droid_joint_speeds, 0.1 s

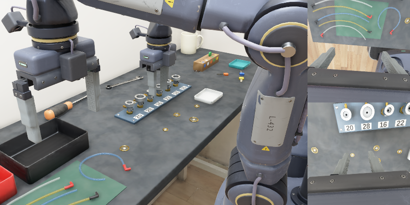R joints -39 33 6 79 -18 83 49, 408 44 108, 0 0 -100, 0 -100 0, 44. L joints 17 -4 -2 76 -19 101 -24, 315 436 220, 0 0 -100, 0 -100 0, 110. Torso joints 374. Camera -53 708 465, 52 -73 -45, -81 -58 0

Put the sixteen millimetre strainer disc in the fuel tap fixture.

[-0.14, 0.11, 0.01, 0.46, -0.02, -0.51, 0.31, 0.78, 0.00, 0.00, 0.00, 0.00, 0.00, 0.00, 0.00, 0.00, 0.000]
